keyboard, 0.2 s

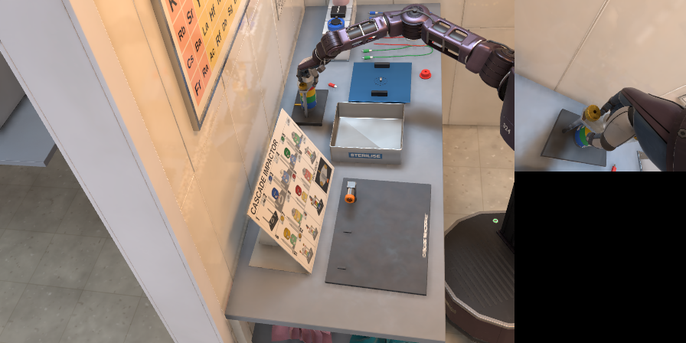R -10 1226 1526, 0 100 0, -87 0 50, 21, tips 13 18 104, 11 66 106, 5 37 62, -9 34 55, -18 33 50. Base. Camera 2142, -11 73 67, 99 15 0

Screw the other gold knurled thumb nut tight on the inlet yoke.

> a19 r1 w15 x5 index 1 -4 0
